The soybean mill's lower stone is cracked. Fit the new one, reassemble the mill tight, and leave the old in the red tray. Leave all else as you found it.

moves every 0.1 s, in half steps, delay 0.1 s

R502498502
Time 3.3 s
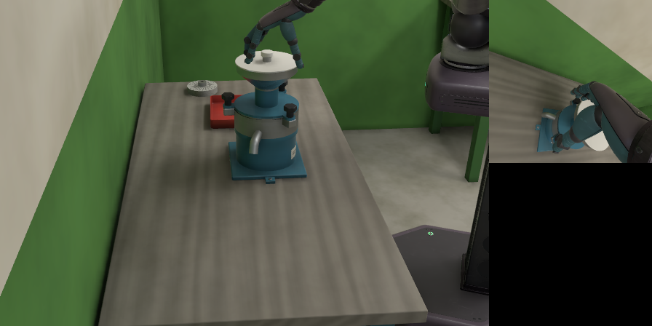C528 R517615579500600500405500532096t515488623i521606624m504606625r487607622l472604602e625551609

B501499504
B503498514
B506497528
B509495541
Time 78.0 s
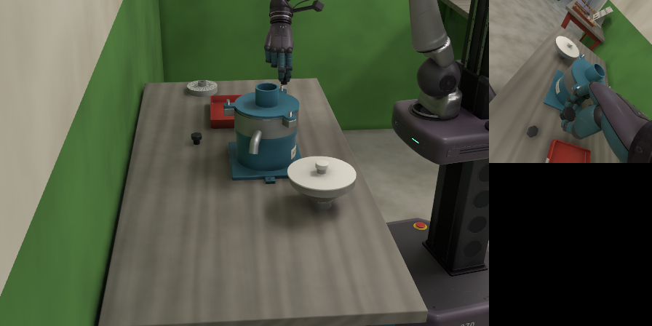C528 R529654659501600500486500401023t514527624i524565625m505566625r490543556l478542551e604574653

R515568569502582500500
R515572569502582500500
R517576569502582500500
R517582569500580502500
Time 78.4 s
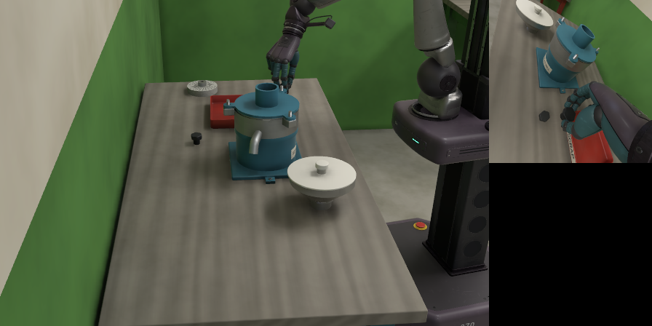C528 R531666671501600500441500420023t514527624i524565625m505566625r490543556l478542551e609572654

R515588565500576502500
R513592557502568500500
R510582538502548500500
R507566520502526500500e458516496
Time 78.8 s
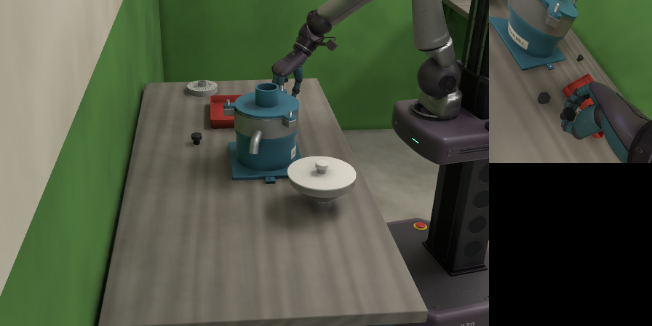C528 R533681682500600499411500455023t514527624i524565625m505566625r490543556l478542551e607573655

R504540506
R502518502t503522493
hold
hold
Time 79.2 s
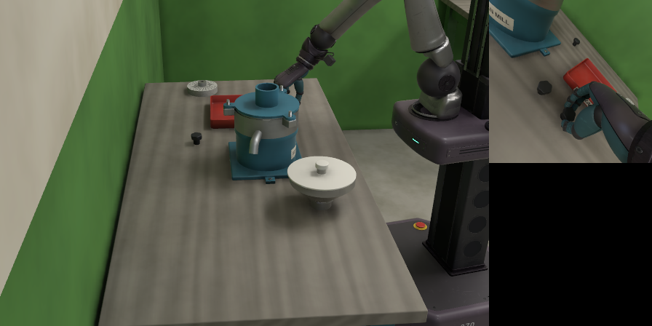C528 R534690685500600500406500465023t514527624i524565625m505566625r490543556l478542551e601575654

hold
hold
hold
R500498498
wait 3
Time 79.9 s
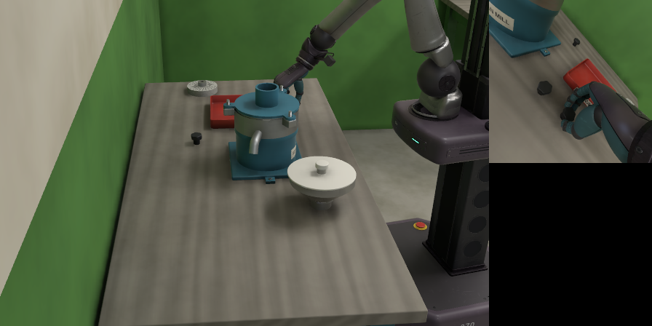C528 R533690684500600500406500465023t515527624i524565625m505566625r490543556l478542551e601575654

Rt501517495i499491497m501492497
Rt500506499i500497499m500497499
R502496502t500499500i500501500m500501500
R502492502t500497500i500503500m499503500
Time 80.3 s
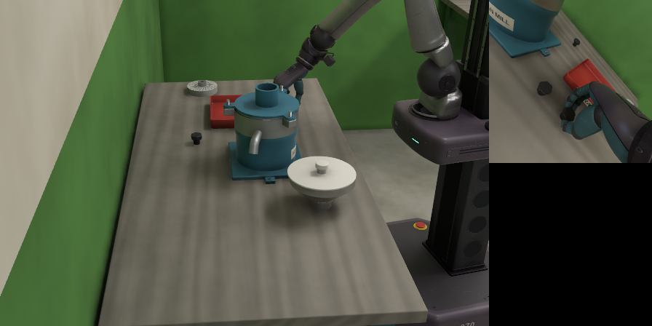C528 R533690684500600500406500465025t515526625i524565625m506567625r490543556l478542551e601575654

R502476500t500496500i499505500m500505500
R500454494t500484500i499517500m500517500r500498503l501498502
R493430474t500477500i500525500m500523500r500499503l500499503
R488414455i500519500m501518500r500498506l500498505
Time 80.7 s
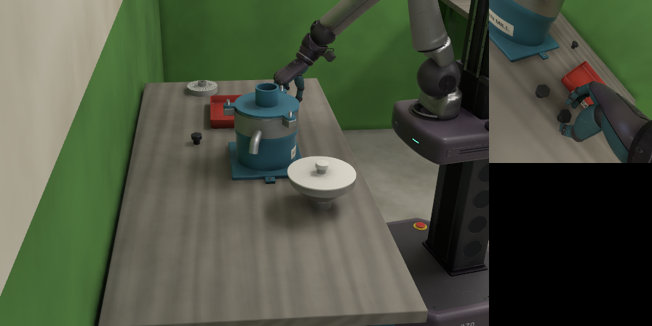C528 R533685684500600500406500465049t515515625i523578626m506579626r490542558l479541552e605574654

R483406433r500499504l500500504
R478404421l500500502
R476406413r500500502l500500502
R474410407r500500502
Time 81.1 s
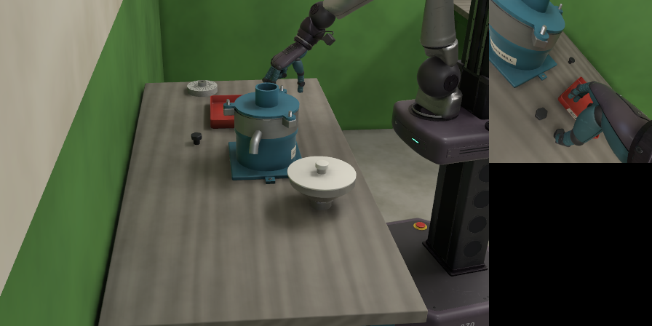C528 R530669672500600500406500465077t515501625i524592626m506592625r490541562l478540557e620570653

R474412403r500500502
R471414401r500500502l501500501
R471418401l501500501
R471422399
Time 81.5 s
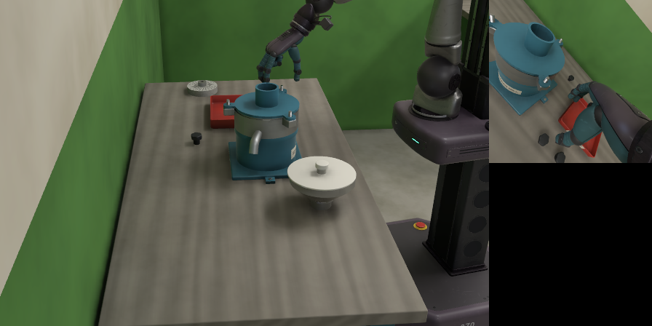C528 R526654655500600500406500465077t515500625i524592626m506593625r490541565l478540558e630568656

R471426395l500499501
R471428393t500501500
R471434389
R469444387
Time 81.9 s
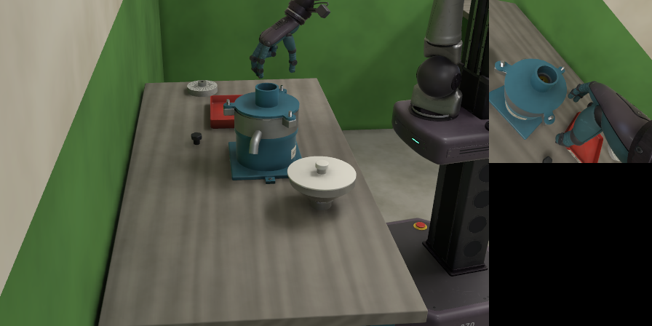C528 R521641637500600500406500465077t515501625i524592626m506593625r490541565l478539560e631568656

R469464391e470508451
R473488401
R481524427
R488552457
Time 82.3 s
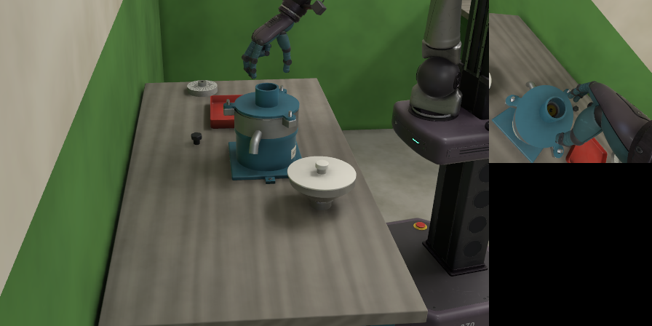C528 R516636618500600500406500465076t515501625i524592626m506593625r490541565l478539560e627569649

R495566480
R500562494
R502542500
R502520504
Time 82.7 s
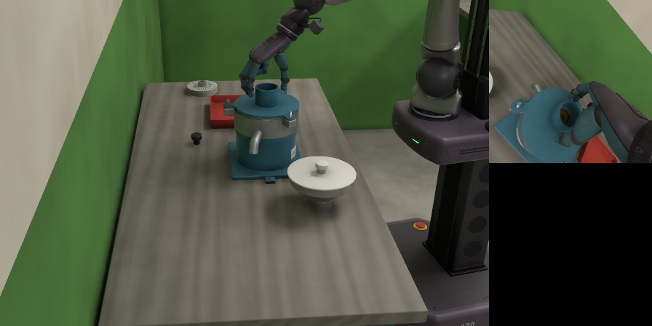C528 R515646614500600500406500465076t515501625i524592626m506593625r490541565l478539560e623570644

hold
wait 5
R502498504
hold
hold
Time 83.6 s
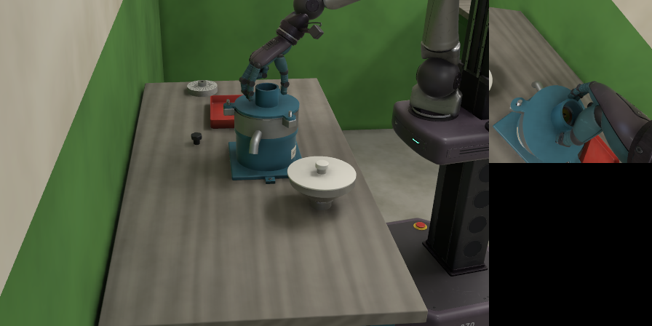C528 R515648614500600500406500465076t515501625i524592626m506593625r490541565l478539560e623571643

Rt500504500i500496500m500495500
hold
Rt500504500i500496500m500495500
Rt500504500i500495500m500495500
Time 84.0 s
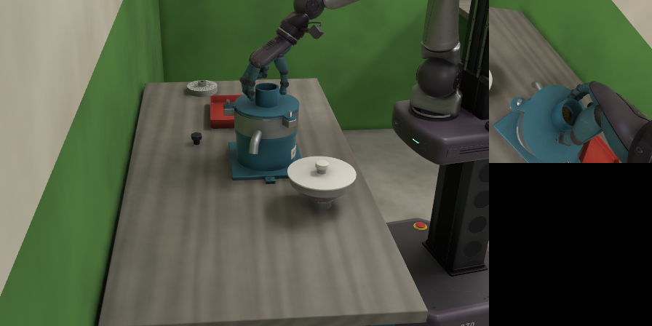C528 R515648614500600500406500465069t515505625i524589625m506588626r490541565l478539560e623571643

Rt500504500m500495500
Rt500504500i500495500m500495500
Rt500504500i500495500m500495500
Rt500504500i500495500m500495500
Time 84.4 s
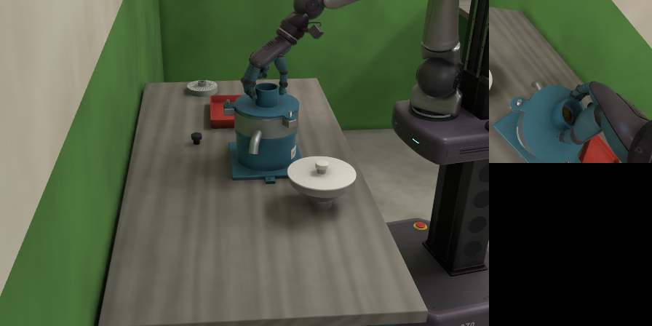C528 R515648614500600500406500465058t515509625i523583625m506582626r490541565l478539560e623571643

Rt500504500i500495500m500499500
Rt500501500i500499500m500499500
Rt501514499i500494499m500493498r500500499l501501499
Rt502527495i499487498m500486496r500500497l501500497
Rt503536491i498482497m499481495l501500497
Rm499482495r500500497
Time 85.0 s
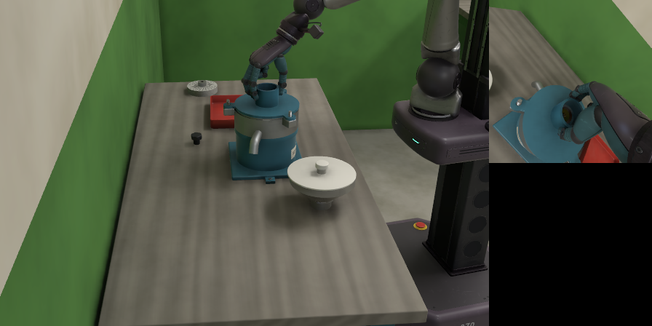C528 R515648614500600500406500465052t515513624i524580625m507580625r490541564l479539558e623571643

Rt503536491i498480497m499480495r500500497l501500497
hold
Rr500500497l500500498
Rl500500498
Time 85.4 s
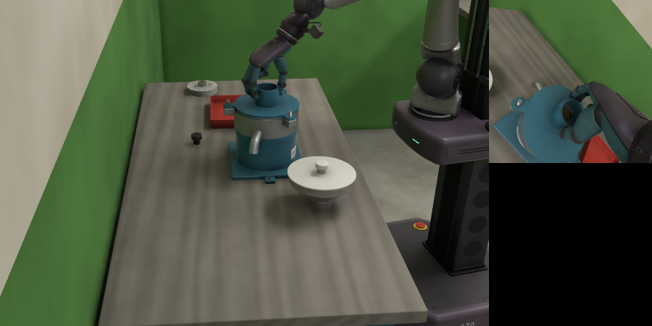C528 R515648614500600500406500465051t515513625i524579626m506579625r490540560l479539554e623571643

Ri498481496r500501497
hold
R502496502t502536490l500501499
R502480502r499501499
R502462502
R502442500
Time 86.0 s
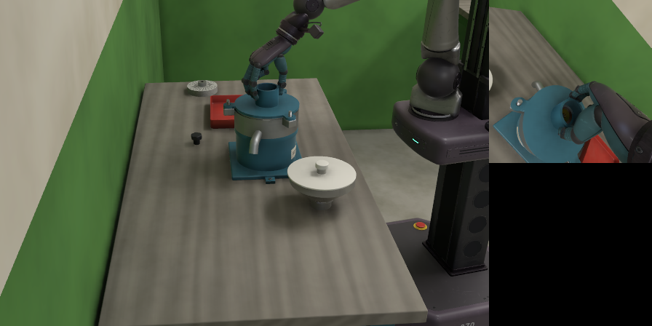C528 R515647614500600500406500465051t515513625i524579626m505579625r490541557l479540552e623571643

R498434494r500501499l500501499
R489432470500496500500
R475432439500490500500
R464444410500486500500
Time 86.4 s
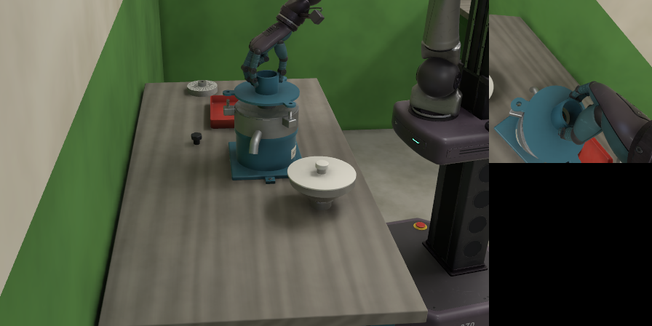C528 R514637613500600500406500465051t515513624i523579625m505579625r490543556l478541551e624570644

R455460390500484500500
R453478382500482500500
R450494378498480500500e431542429
R450512380498478500500
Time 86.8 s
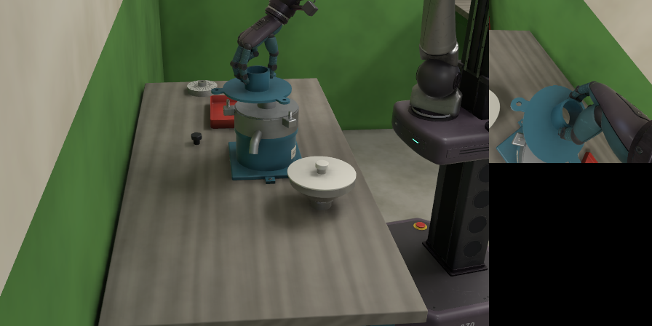C528 R507630595500600501410501456051t515513624i523579625m505579625r490543556l478541551e615574635

R453530382498478502500
R455548386498478502500
R457562396498478502500
R462578406498478500500
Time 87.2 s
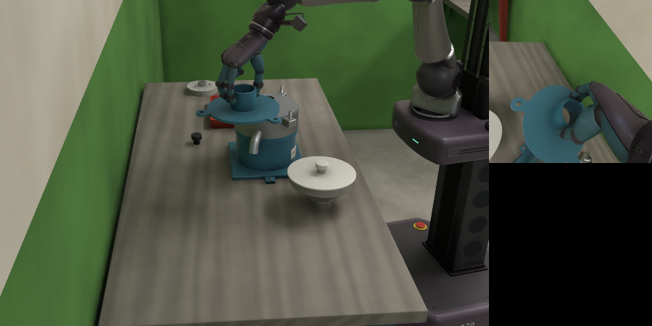C528 R499635573500600501417500445051t515513624i523579625m505579625r490543556l478541551e603583623

R466592417498478500500
R473604431498478500500
R477614445500478502500
R484620457500480502500
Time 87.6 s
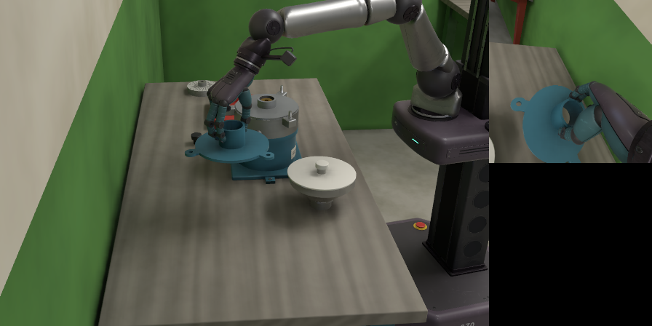C528 R493651557501600500425501434051t515513624i523579625m505579625r490543556l478541551e592594616

R487624469498482502500
R491622480498484500500e461550486
R495616488498486500500
R500594496
